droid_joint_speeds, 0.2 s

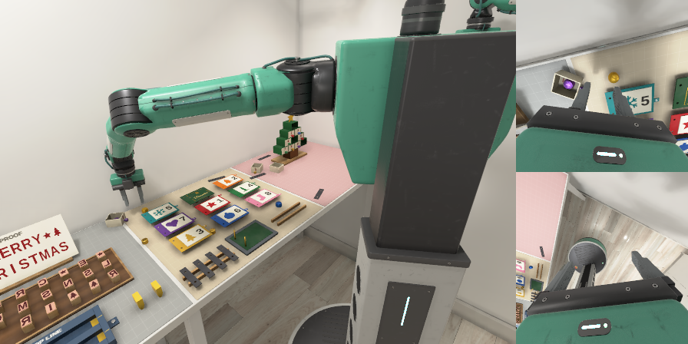R joints 129 58 -108 112 -66 98 -128, 493 -302 1244, 0 0 -100, 0 -100 0, 110. L joints 97 112 -129 67 101 -56 -14, 154 884 836, 4 4 -100, 55 -84 -1, 44. Torso joints 699. Base. Camera -631 201 1366, 88 20 -43, 20 -98 -6

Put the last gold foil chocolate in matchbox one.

[0.00, 0.00, 0.00, 0.01, 0.00, 0.00, 0.00, 0.00, -0.12, -0.20, -0.04, 0.18, -0.05, -0.03, 0.71, 0.60, 0.000, 0.000, 0.000, 0.00]
